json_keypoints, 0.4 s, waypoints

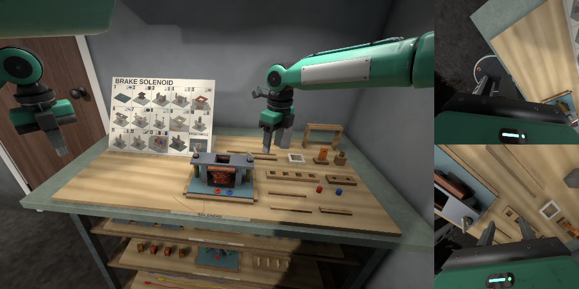R 465 -382 132, 0 1 -100, 68 -74 0, 53. L 378 194 177, 1 0 -100, 64 -77 1, 0. Base. Camera -66 -195 448, 86 -2 -50, -3 -100 0
{"right": {"points": [464.1, -383.4, 251.8, 439.9, -355.5, 132.0, 489.3, -409.2, 131.7]}, "left": {"points": [376.8, 194.2, 297.0, 383.9, 185.9, 177.0, 371.2, 201.3, 176.9]}, "base": [0.0, 0.0, 0.000]}

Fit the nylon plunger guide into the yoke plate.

{"right": {"points": [523.1, -477.3, 207.1, 483.2, -462.0, 86.9, 564.7, -491.8, 87.4]}, "left": {"points": [376.9, 195.2, 297.1, 383.6, 186.1, 177.2, 370.9, 201.5, 177.0]}, "base": [-0.2, -0.4, 0.000]}
